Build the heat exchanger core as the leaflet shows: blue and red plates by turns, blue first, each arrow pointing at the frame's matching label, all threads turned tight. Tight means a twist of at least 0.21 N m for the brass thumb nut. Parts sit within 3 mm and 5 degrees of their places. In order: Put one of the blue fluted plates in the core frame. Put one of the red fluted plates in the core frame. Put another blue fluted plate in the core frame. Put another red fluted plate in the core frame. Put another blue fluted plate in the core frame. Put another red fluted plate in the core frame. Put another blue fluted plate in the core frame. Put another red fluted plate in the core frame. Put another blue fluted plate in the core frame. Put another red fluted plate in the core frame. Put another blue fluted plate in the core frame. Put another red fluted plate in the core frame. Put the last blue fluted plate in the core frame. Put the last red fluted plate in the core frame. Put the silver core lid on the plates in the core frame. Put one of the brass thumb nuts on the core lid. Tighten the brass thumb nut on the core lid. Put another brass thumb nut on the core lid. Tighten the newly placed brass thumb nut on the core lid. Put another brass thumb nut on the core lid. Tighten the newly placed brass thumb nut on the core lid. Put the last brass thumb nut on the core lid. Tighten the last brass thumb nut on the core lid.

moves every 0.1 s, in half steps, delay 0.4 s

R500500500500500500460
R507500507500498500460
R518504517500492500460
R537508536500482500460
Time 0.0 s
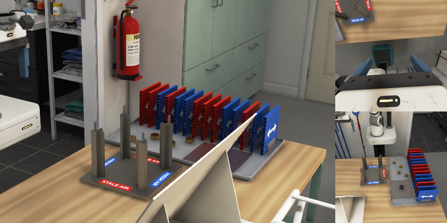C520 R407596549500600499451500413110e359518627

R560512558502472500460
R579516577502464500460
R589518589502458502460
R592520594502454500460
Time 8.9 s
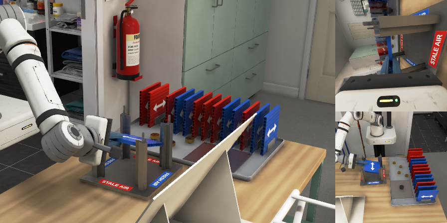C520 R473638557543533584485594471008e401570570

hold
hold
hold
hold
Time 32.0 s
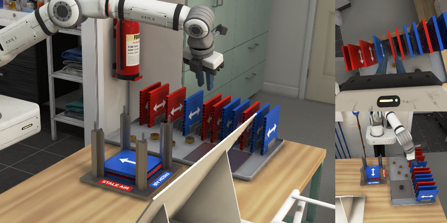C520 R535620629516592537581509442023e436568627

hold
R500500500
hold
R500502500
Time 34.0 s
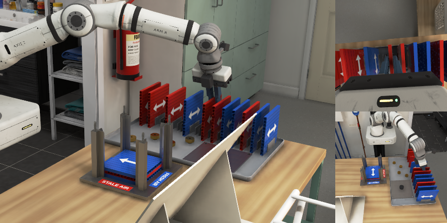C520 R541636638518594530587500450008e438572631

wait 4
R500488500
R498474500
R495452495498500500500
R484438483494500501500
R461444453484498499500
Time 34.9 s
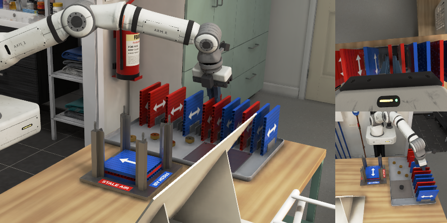C520 R541636638517594530587500450008e439572631

R440460421474496496500
R429470400467494491500
R432474392462492484500
R444478394459492475500
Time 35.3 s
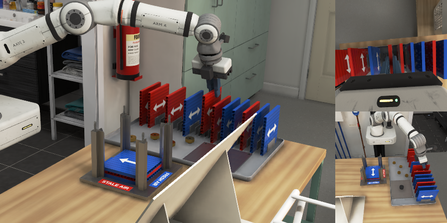C520 R539626636517595527587499450008e435566631

R453476401458492469500
R463474413461494463500
R472474425464494460500
R470474434467494456500
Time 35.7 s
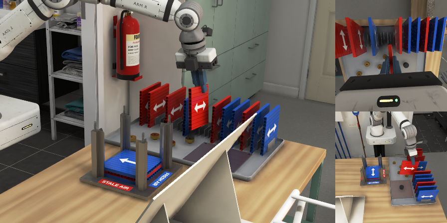C520 R524620612528596502587476458008e418545629

R463472441471496455500
R450472447479496454500
R437472449485496457500
R437476453488496464500
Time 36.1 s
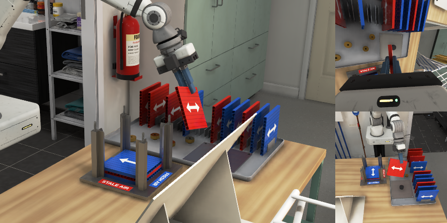C520 R518615597550585483579447470008e402533629

R445482465494494473500
R451488474499492480500
R453490474501494482500
R446490473499494480500
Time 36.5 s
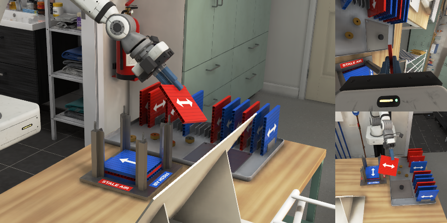C520 R506609585576559473557419483008e387525629

R424492466502488474500
R409496461504484472500
R410502465508486477500
R430508479507488483500
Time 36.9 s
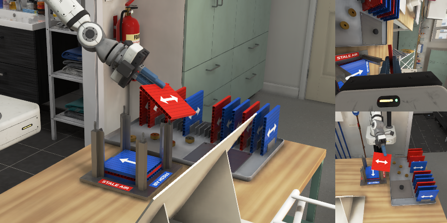C520 R496607580585547477545412485008e380522627

R456512487506492489500
R475512492503496494500
hold
hold
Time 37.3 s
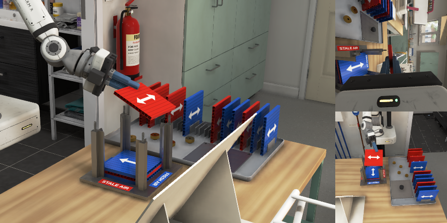C520 R480607573593534486532406486008e373521622

hold
hold
R501512496
R501524494
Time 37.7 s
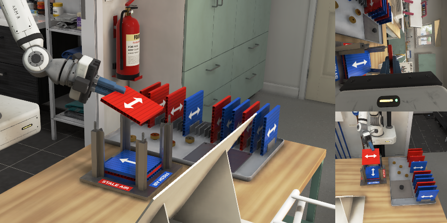C520 R475609572595531490529406485008e373522621

R501538492500500498500
R501546496
R500554498
R500560500
R500568500
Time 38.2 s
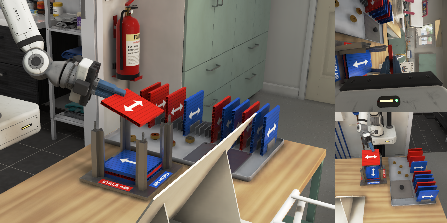C520 R475613571595531490529405485008e376523617

R500578500
R500580500
R500574500
R500554500
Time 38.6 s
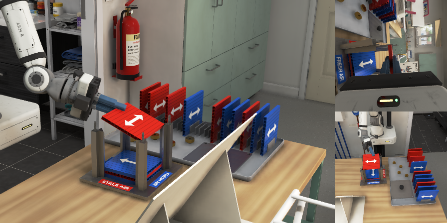C520 R475626571595530490528405485008e384529610

R500536500500500500515
R500518500
hold
hold
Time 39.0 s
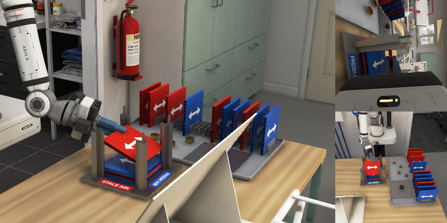C520 R476641571595530490528405485008e394537601

hold
hold
R498512502
R493524503
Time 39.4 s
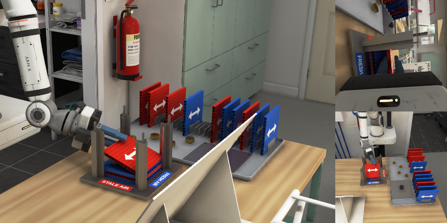C520 R476643571595530490528405485023e395539600

R480522511
R465508519500500502500
R461484530499498508500
R467464541499498516500
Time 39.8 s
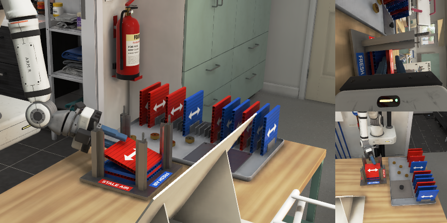C520 R475646571595530490529405485023e397540598

R477438557500500528500
R486420573498500538500
R502416587495502544500
R520426592493506543500
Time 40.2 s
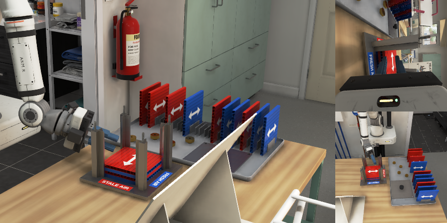C520 R468643577593535490534407485023e391535603

R541442596493510541500
R554452596496514540500
R568464596500512536500
R578476595507510533500
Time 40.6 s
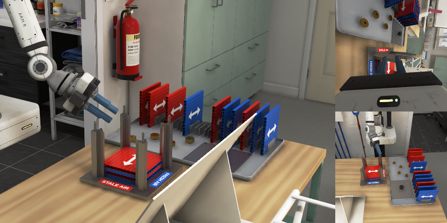C520 R468627594579559487558420487023e372520630

R590492593517508535500
R598500586523506536500
R603504575524510538500
R607506564524514542500
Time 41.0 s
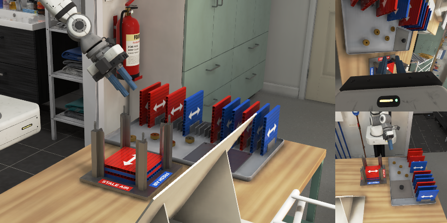C520 R482619614560578481575437481023e372519638

R604508549521518546500
R594510535517520545500
R577512524514518539500
R562516520511516532500
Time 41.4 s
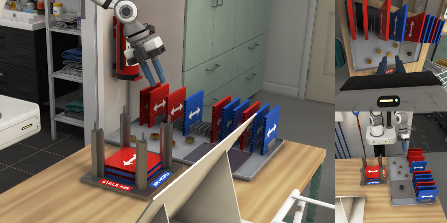C520 R502619630535593491587464467023e397528640

R541522511507512521500
R522526503504506513500
R508516499
R502506498500502500500
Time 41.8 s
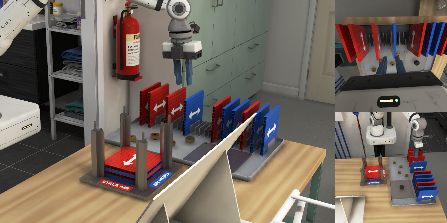C520 R519622637505600499588495453023e424549640

R500500498
hold
hold
hold
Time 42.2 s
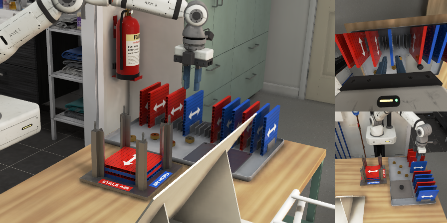C520 R522625638500600500587501450023e430557640

R500510498
R498522498500500498500
R498536498
R500542500
R500540500
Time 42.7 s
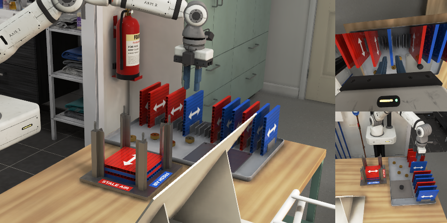C520 R522625637500600500587500450023e430557640

R500530500
R498514500
hold
hold
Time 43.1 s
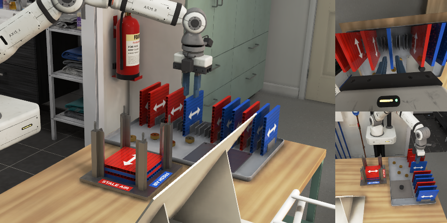C520 R522634637500600500587500450023e430558640

R500498500500500500484
hold
R500500500
hold
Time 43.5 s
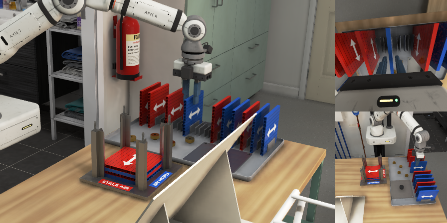C520 R522636637501600500587500450023e431558640

hold
hold
hold
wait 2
R500500500500500500497
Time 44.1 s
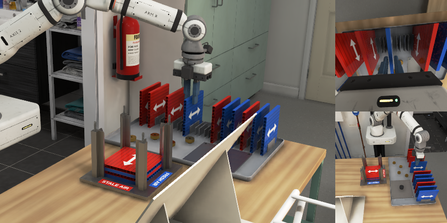C520 R522636637501600500587500450009e431558640

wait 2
R500486500
R498470500
R497446495504504499500
R491432482508510499500
R473436453522524501500
R455450424536540504500
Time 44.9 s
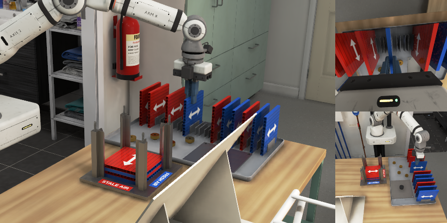C520 R522634637500600500587500450008e430557640

R446462406544550503500
R444468404546552505500
R442470408547552508500
R442472406547550510500
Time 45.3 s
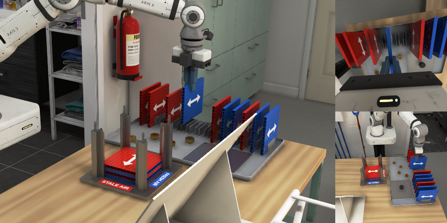C520 R518622631501599511580506441008e425552632

R442472404547548510500
R442474406547548512500
R440476405549546512500
R440474405551544512500
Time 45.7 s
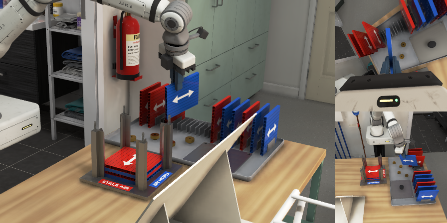C520 R507616611507591542553532422008e416546616

R439476403552542514500
R439478401552540516500
R437484401550538514500
R439488401548534514500
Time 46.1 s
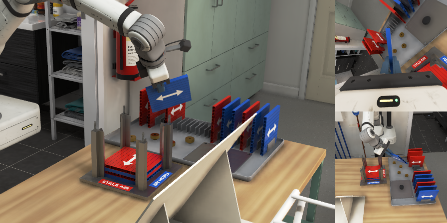C520 R495610591519573566523562425008e408547601

R443498412541528513500
R453508424533522509500
R467514450521514505500
R480514471512508502500
